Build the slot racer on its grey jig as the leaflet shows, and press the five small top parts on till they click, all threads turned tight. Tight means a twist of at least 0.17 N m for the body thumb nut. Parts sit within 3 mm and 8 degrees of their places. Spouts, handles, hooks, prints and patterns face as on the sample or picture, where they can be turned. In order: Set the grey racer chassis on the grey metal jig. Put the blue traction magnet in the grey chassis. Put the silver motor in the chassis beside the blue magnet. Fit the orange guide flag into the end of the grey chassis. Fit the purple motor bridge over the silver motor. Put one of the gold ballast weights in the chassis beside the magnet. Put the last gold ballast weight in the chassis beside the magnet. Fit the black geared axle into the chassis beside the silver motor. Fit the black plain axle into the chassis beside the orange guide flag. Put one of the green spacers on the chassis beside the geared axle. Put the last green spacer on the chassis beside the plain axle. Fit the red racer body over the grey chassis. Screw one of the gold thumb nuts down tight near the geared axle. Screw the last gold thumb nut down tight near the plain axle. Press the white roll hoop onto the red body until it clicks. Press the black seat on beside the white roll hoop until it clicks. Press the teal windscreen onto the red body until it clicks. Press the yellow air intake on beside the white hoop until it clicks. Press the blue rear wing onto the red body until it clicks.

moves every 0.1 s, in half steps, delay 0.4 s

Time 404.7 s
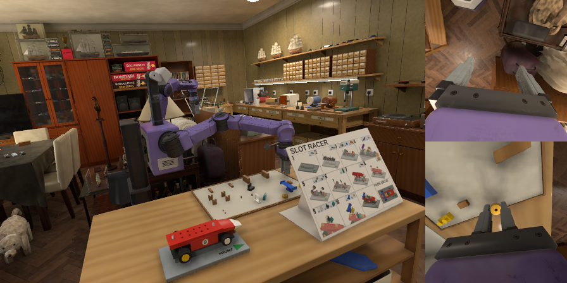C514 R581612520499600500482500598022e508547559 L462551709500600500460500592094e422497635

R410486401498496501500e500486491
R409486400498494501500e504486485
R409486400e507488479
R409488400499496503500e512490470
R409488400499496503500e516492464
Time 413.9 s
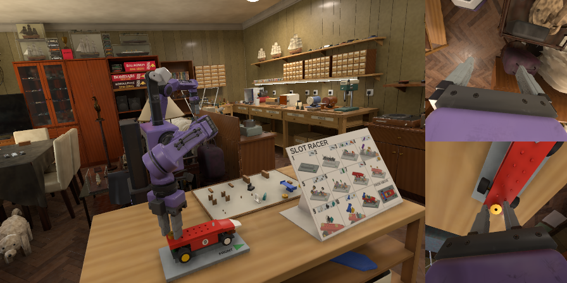C514 R464597393500600500592500462032e489539472 L462551709500600500460500592094e421497635

R500500500500372500500e504508500
R498500501500372500500
R498500501500374500500
R500500500500374500500
R500498500500372500500e504508500
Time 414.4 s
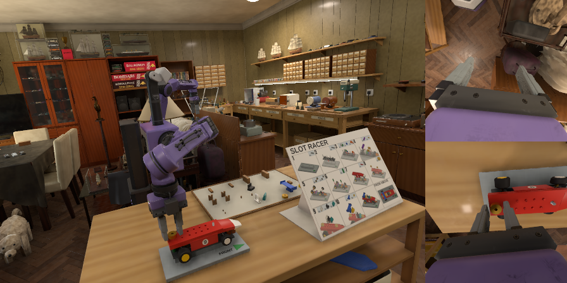C514 R464597392500600501582500557032e489539472 L462551709500600500460500592094e422497635

R500498500500372500500
R500500500500372500500
R500500500500372500500
R498500501500372500500e504508500
R498500501500386500500
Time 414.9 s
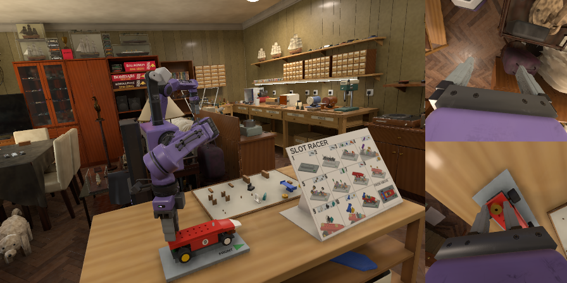C514 R464597393500600500498500600032e490541472 L462551709500600500460500592094e422497635

R500500500500410500500
R502500499500442500500
R500500500500470500500
hold
hold
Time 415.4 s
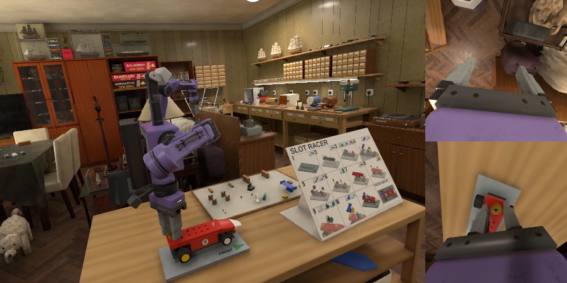C514 R464597393499600500416499554032e491542472 L462551709500600500460500592094e422497635

R500498500500500500486
hold
R500500500
hold
R500500500500510500500
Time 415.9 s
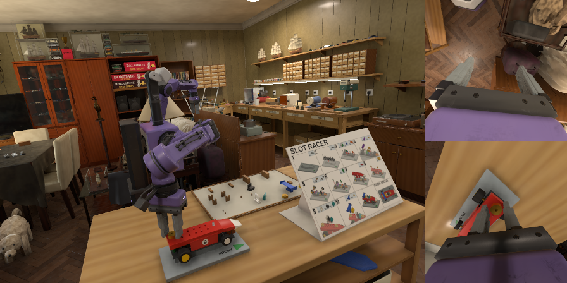C514 R464598393499600500404500530032e491542472 L462551709500600500460500592094e422497635

R500502500500526500495
R500502500500554500500
R500502500500586500500e501500502
R500502500500612500500
R500502500500624500500
R500502500500628500500e498496501
